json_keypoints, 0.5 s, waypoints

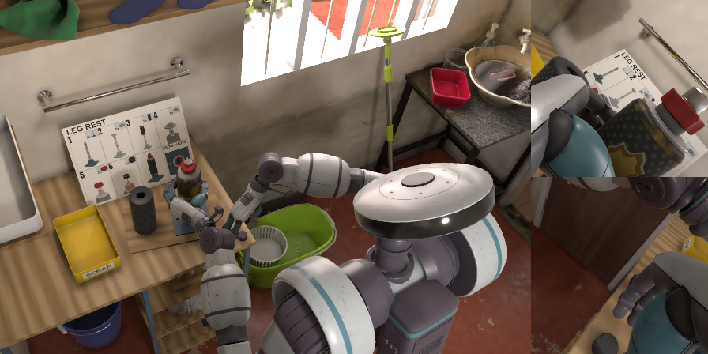R 571 23 857, 0 1 -100, -15 99 0, 48, tips 21 23 153, 30 92 155, 6 92 154. L 732 147 992, 82 -54 -16, -55 -83 -1, 69, tips 29 -11 153, 31 -99 155, 6 -101 154. Base. Camera -284 594 2348, 52 -39 -76, -52 -85 8
{"right": {"points": [570.8, 22.4, 977.1, 576.1, -10.8, 856.9, 565.7, 56.8, 857.2], "thumb": [21.5, 23.2, 153.0], "index": [29.6, 91.8, 154.7], "middle": [5.7, 92.4, 154.4]}, "left": {"points": [632.7, 212.6, 1010.8, 707.3, 110.5, 991.5, 756.1, 184.4, 992.0], "thumb": [29.2, -10.9, 153.2], "index": [31.2, -99.1, 154.5], "middle": [6.3, -100.6, 154.0]}, "base": [0.0, 0.0, 0.000]}

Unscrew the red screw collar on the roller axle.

{"right": {"points": [615.6, 40.0, 1160.6, 605.6, -9.5, 1040.7, 625.6, 89.3, 1040.6], "thumb": [21.4, 7.4, 153.0], "index": [29.6, 108.2, 154.7], "middle": [5.7, 107.6, 154.3]}, "left": {"points": [632.8, 214.5, 1001.1, 711.0, 118.3, 980.8, 752.1, 180.8, 980.4], "thumb": [24.7, -49.0, 146.4], "index": [28.9, -73.3, 149.6], "middle": [6.0, -87.4, 151.3]}, "base": [0.0, -0.1, 0.000]}
